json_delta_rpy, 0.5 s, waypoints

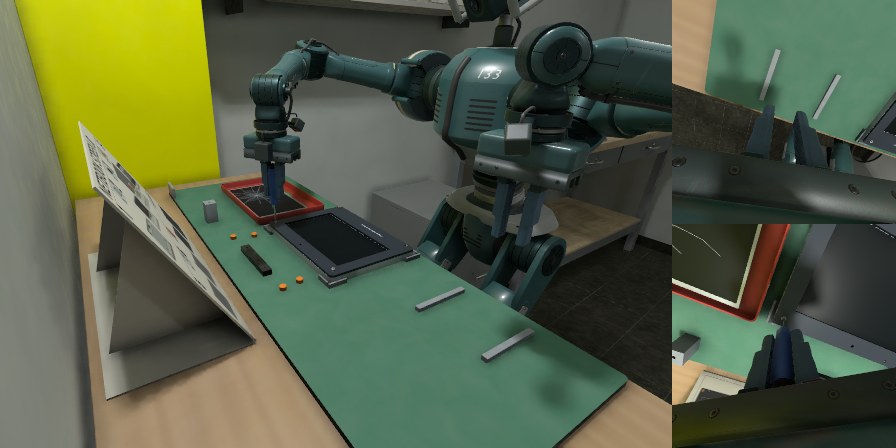R 524 -120 107, 0 0 -100, -65 76 0, 17. L 374 360 182, 0 0 -100, 21 -98 0, 22. Base. Camera 793 647 392, -44 -80 -41, -88 48 2

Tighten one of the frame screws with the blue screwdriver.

{"right": {"position": {"x": -0.6, "y": 0.0, "z": -4.0}, "rotation": {"roll": 0.2, "pitch": 0.3, "yaw": -60.3}, "grip": 0.00}, "left": {"position": {"x": 0.4, "y": -0.1, "z": -0.4}}}
